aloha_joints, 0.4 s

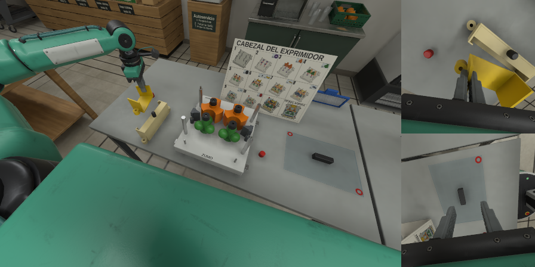R joints 123 80 -109 115 -79 100 -51, 459 -449 1067, 0 0 -100, -100 7 0, 44. L joints 103 73 -103 109 93 -87 -32, 519 425 972, 1 0 -100, -93 -37 0, 4. Torso joints 608. Base. Camera 120 22 1386, 51 17 -84, 32 -95 0
[1.797, 1.271, -1.805, 1.909, 1.623, -1.526, -0.567, 0.04, 2.141, 1.401, -1.898, 2.010, -1.387, 1.743, -0.896, 0.40, 0.608, 0.000, 0.000, 0.000]

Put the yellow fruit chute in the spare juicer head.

[1.853, 1.097, -1.722, 1.870, 1.723, -1.628, -0.135, 0.00, 2.141, 1.402, -1.899, 2.011, -1.388, 1.742, -0.896, 0.40, 0.608, 0.000, 0.000, 0.000]
